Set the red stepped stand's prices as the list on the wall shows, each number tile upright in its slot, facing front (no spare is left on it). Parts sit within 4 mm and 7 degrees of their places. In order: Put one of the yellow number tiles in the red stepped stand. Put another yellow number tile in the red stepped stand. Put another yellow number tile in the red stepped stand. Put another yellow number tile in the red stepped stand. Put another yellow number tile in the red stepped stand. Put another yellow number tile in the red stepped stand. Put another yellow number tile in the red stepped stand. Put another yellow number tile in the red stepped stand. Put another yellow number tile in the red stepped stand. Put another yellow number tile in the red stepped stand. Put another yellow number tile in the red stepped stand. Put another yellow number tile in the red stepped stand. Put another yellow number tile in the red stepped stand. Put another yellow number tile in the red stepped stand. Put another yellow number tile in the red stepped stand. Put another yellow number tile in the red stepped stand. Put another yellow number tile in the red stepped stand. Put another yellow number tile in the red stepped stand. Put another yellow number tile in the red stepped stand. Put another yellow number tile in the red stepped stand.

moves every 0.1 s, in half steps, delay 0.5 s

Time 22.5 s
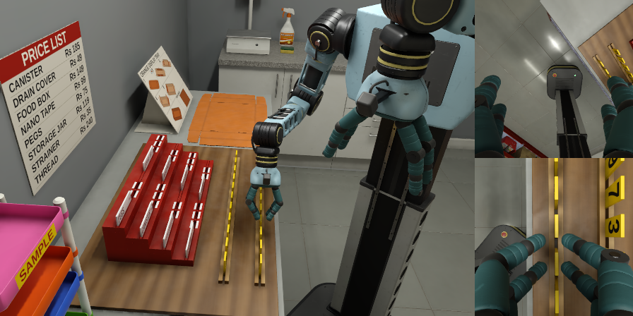C531 R524669458498592461400500505016t519484631i519516631m481516631r481484631e561618547 L553570368500600500427500568112t519566631i519434631m481434631r481566631e627527379

Rt500506500i500495500m500495500r500505500
Rt500506500i500495500m500495500r500505500
Ri500495500m500495500r500505500
Rt500503498i500495497m500494497r500506497
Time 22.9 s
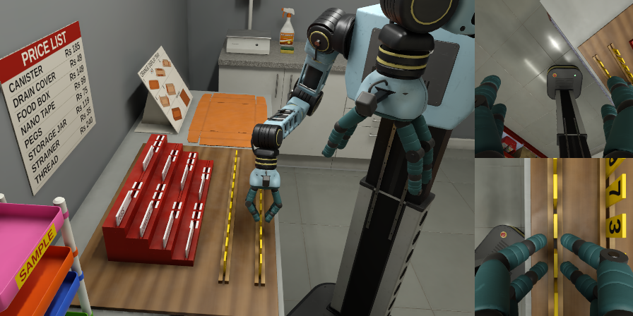C531 R524671458498592461400500505012t519486631i519514631m481514631r481486631e561618547 L553570368500600500427500568112t519566631i519434631m481434631r481566631e627527379

Rt500513492i500480488m500479488r500521488
Rt500508495i500487493m500486492r500514492
Rt500502499i500497499m500496498r500504498
R501494502t500500499i500498499m500496498r500504498
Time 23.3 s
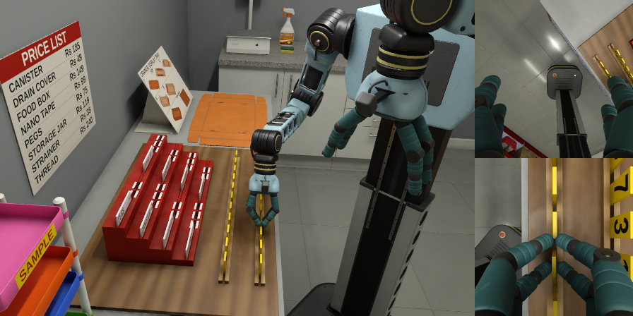C531 R523674458498592461400500505000t519493631i519509631m481510632r481491632e561619547 L552570368500600500427500568112t519566631i519434631m481434631r481566631e627527379

R501474502i500498499
R500448504t500501499
R497416511
R488396523
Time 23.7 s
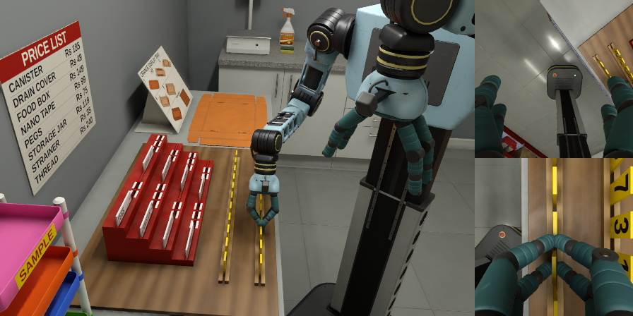C531 R523674458498592461400500505000t519495630i519506630m481508631r481492631e561619547 L552570368500600500427500568112t519566631i519434631m481434631r481566631e627527379

R468410554
R452440586
R437474610
R430496621
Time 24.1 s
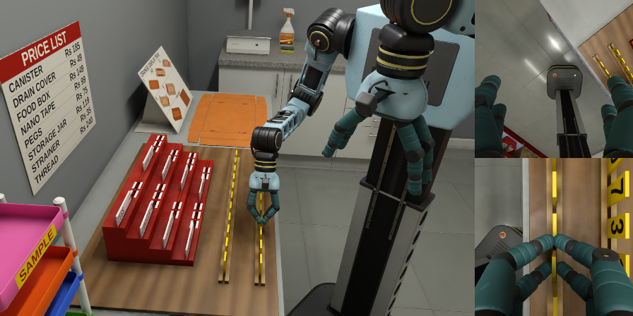C531 R523671458498592461400500505000t519494630i519507630m481509631r481491631e561618547 L552570368500600500427500568112t519566631i519434631m481434631r481566631e627527379

R426508626
R424512627
R427512628
R426512626
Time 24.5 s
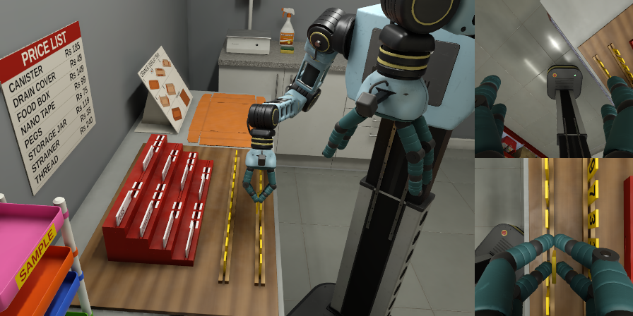C531 R519657465498592461400500505000t519494630i519507630m481509631r481491631e559615552 L553570367500600500427500568112t519566631i519434631m481434631r481566631e627527379

R427512628t500502500
R427512628
R427512628
R426514626
